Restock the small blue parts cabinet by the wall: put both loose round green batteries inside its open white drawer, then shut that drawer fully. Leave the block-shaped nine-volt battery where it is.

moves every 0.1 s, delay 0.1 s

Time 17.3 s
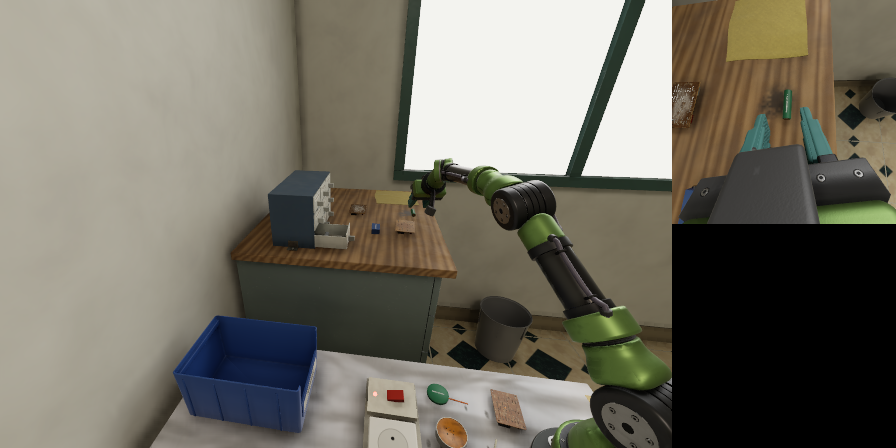C525 R570589485497570571600503502040e578546366

hold
hold
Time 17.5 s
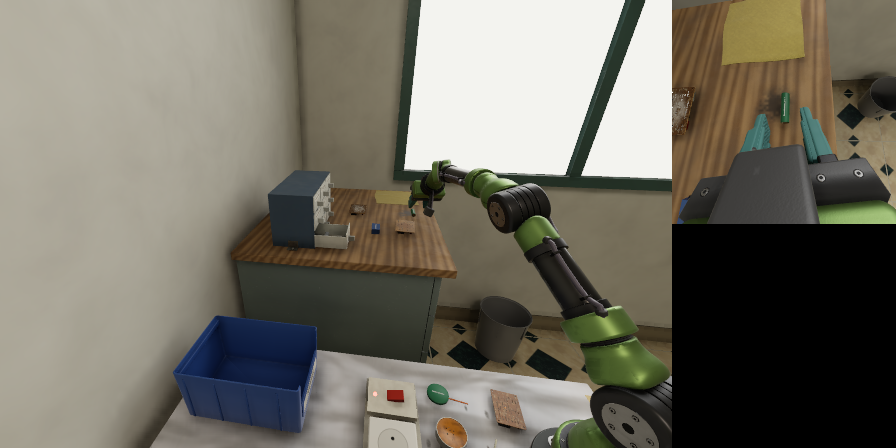C525 R570589485497570571600503501040e578546367

R500505506
R500512513501499500500
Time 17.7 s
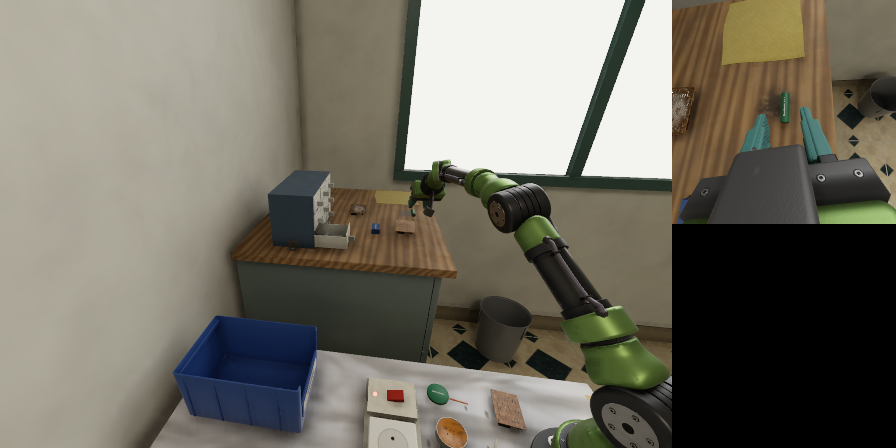C525 R570590486497570571600503502040e578547368

R500517519501498500500
R499518521500497500500
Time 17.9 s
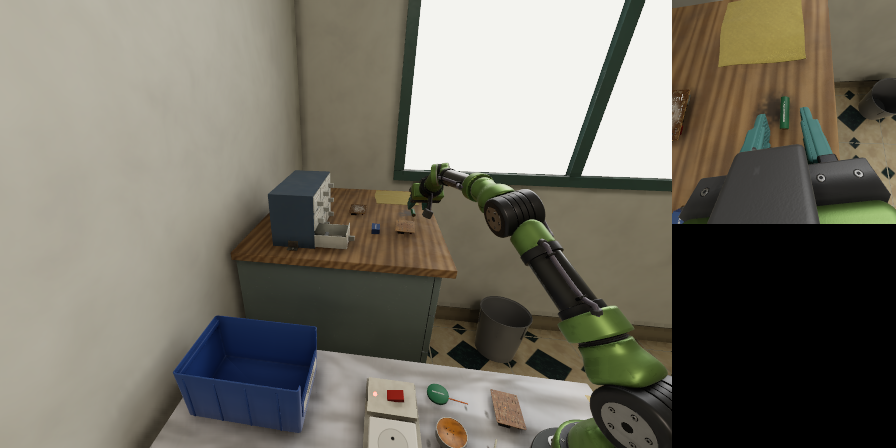C525 R570593489496569572600503502040e578549369

R500516516
R499510510501500500460
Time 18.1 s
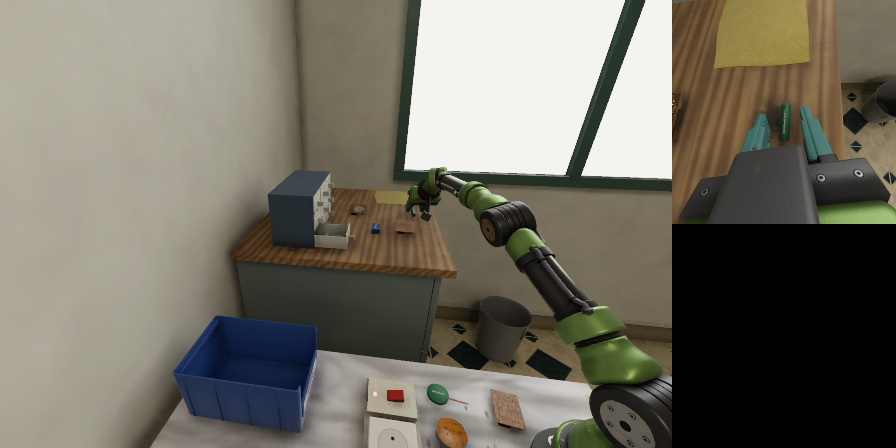C525 R570597493495570571600503504040e580557374

R499505506
hold
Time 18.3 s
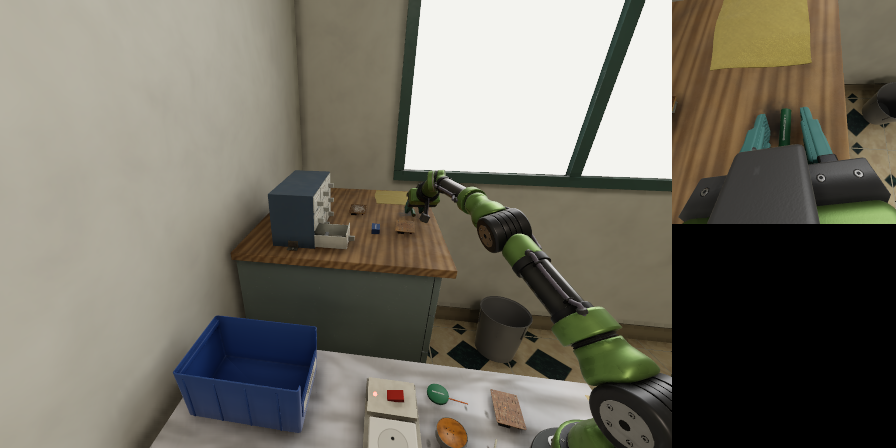C525 R570598495495569572600503504040e580561376

hold
hold
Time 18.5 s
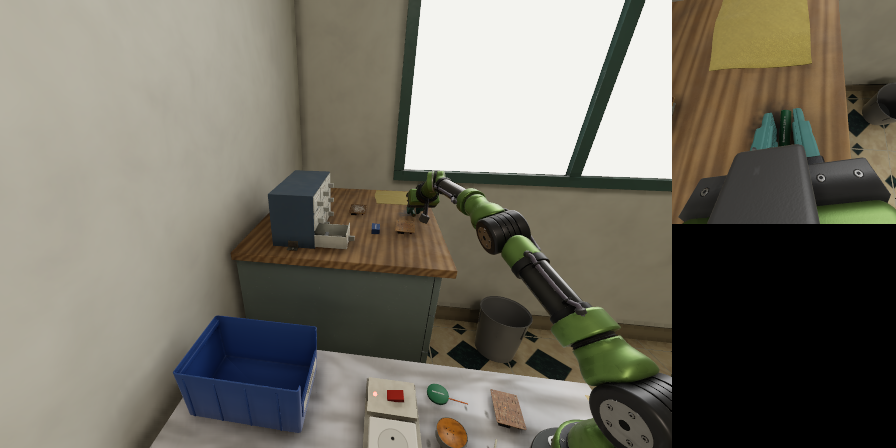C525 R570599495495569572600503504017e581562377

hold
hold
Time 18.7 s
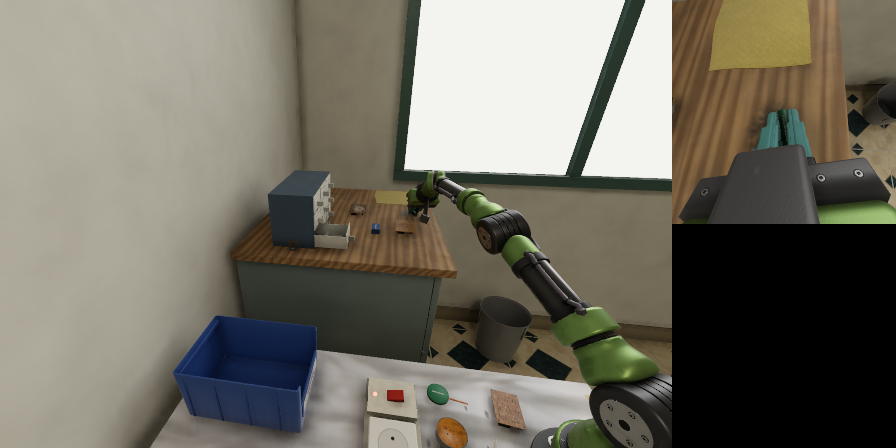C525 R570599495495569572600503504012e581562377

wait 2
R498492496
R496483490499498500500
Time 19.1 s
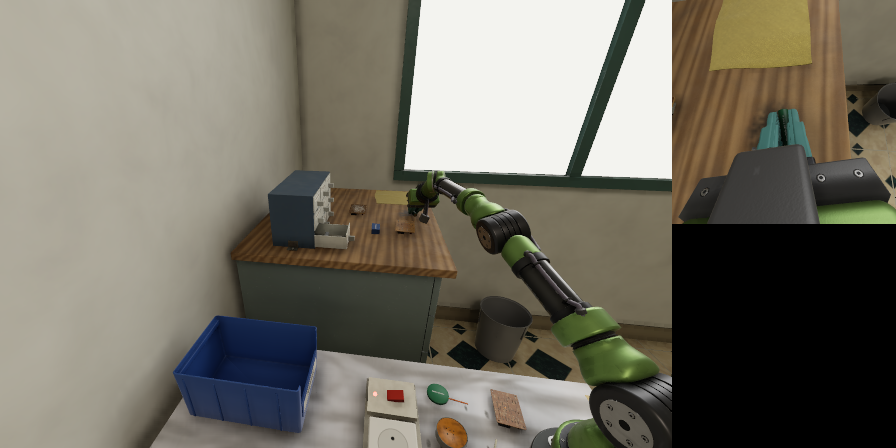C525 R570598495495569572600503504012e580562377

R488475481499494499500
R478473474499489498500
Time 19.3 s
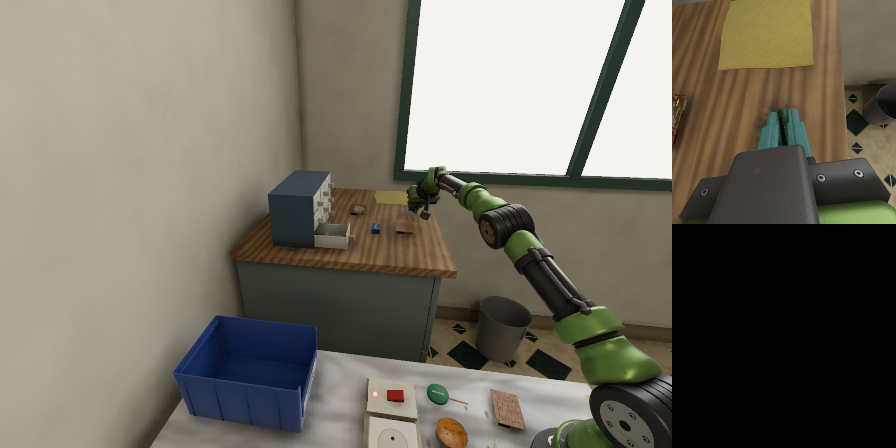C525 R569594492493570572600503507012e580558375

R470475470498484497500
R466480469497481496500
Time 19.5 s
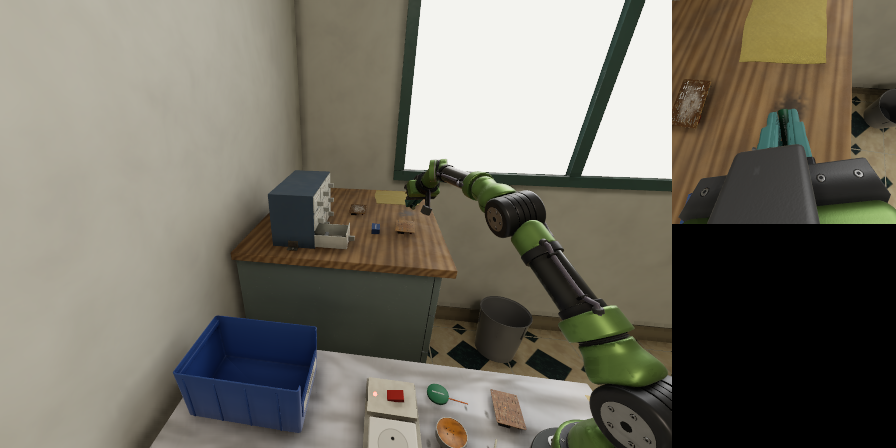C525 R563588486488570570599501516012e579550370

R463484470498480496500
R461487470499480496500
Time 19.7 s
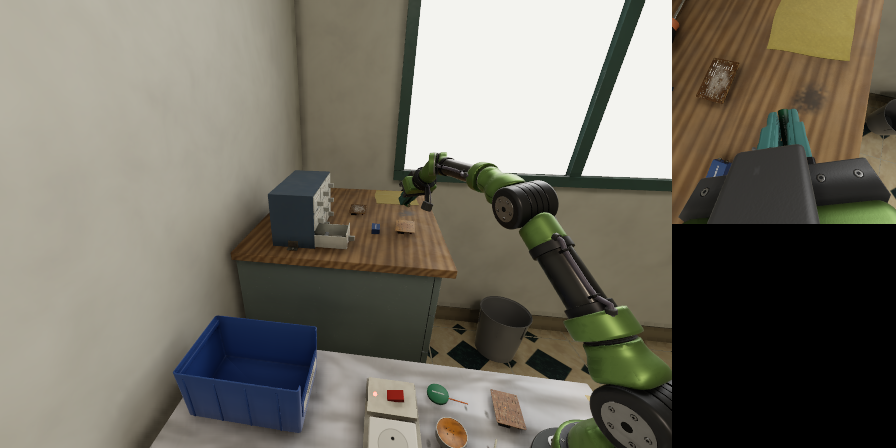C525 R553583478477572566594498535012e579541363

R460490470499480496500
R459492471499480496500
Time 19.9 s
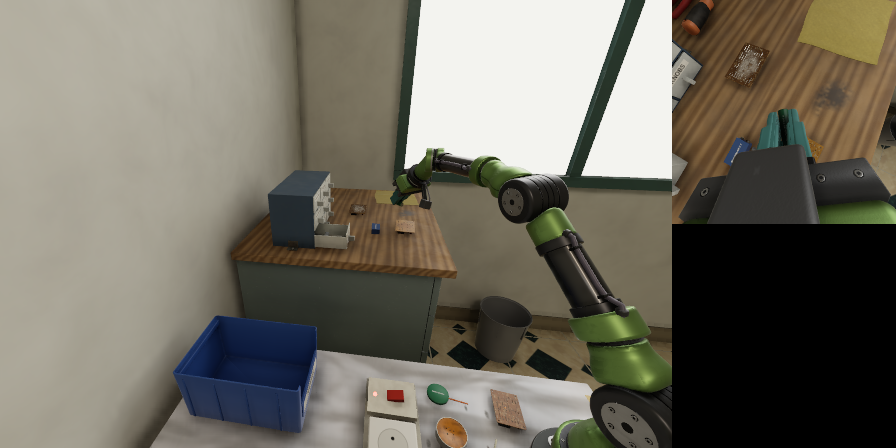C525 R546581473472573562589496545012e579539362

R459494472499481496500
R459496472499481496500
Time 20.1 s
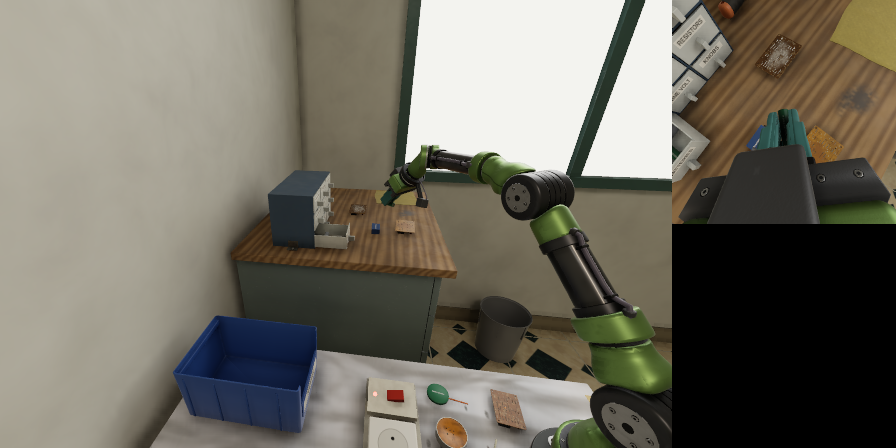C525 R537579466465574557581493558012e578537359

R458498472500480496500
R457498473501480496500
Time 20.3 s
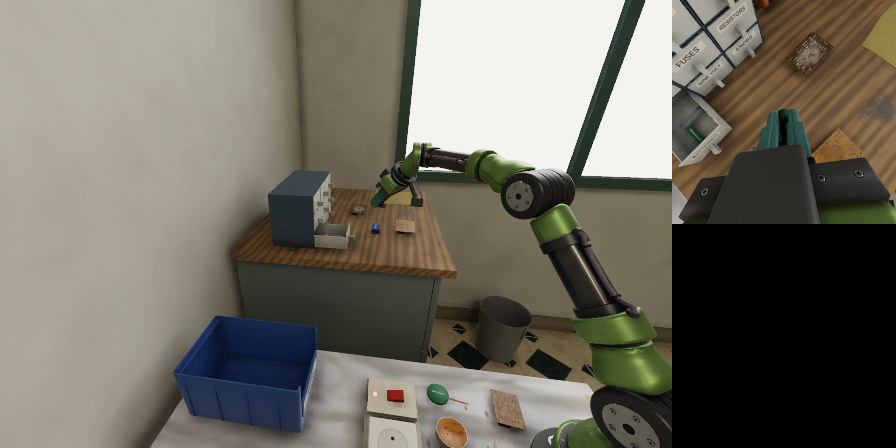C525 R528579460459576551571491570012e577536358

R457500473501481496500
R456503474501481496500
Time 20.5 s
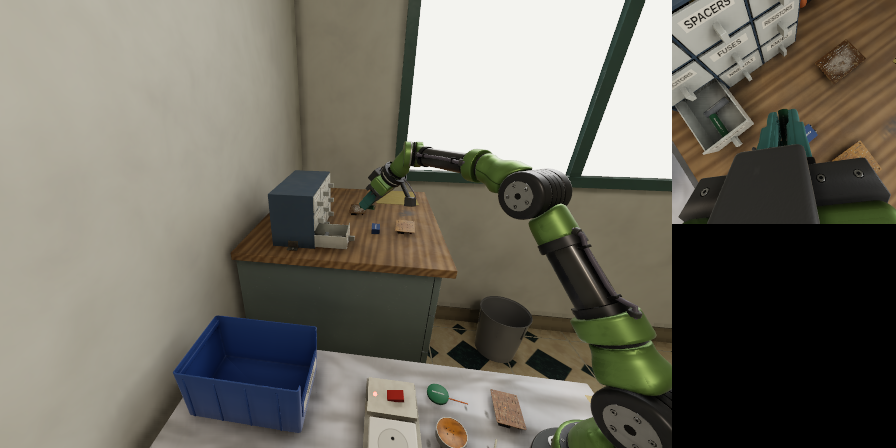C525 R518578454455577545560488579012e576536357

R457506476501481496500
R459509478501482497500
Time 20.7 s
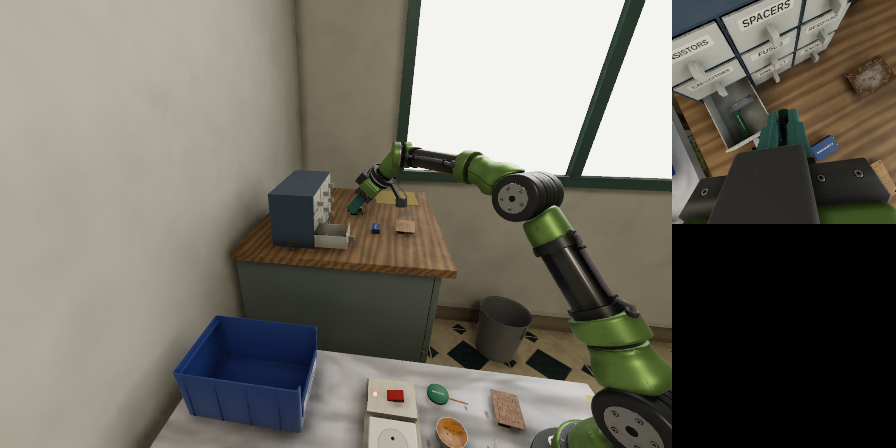C525 R506580447450578537543485589012e571538357

R469511485502485498500
R480511492501490499500
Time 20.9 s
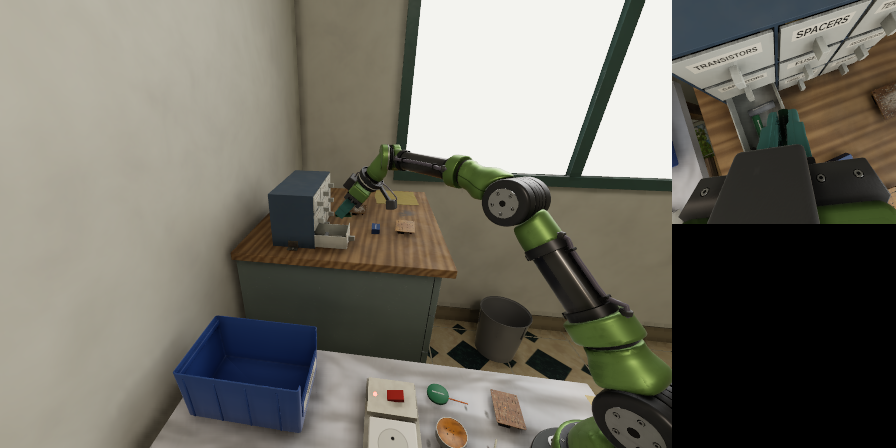C525 R499582443447579532532483593012e569540358

R490506497501495499500
hold
